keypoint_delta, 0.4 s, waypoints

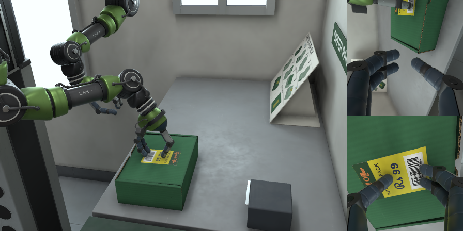R -86 623 933, 0 100 0, -93 0 36, 40, tips 0 -27 145, 12 30 147, -12 30 147. L -222 530 1073, 80 57 -18, -55 82 13, 18, tips 0 18 146, 12 -17 147, -12 -17 146. Base. Camera 724, -2 47 88, 100 5 0

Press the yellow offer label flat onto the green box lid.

R489450463521502494476499511t500486501i500508500m500508500 L501500500502496499497504500t500500500i500500499m500500500 B500500500
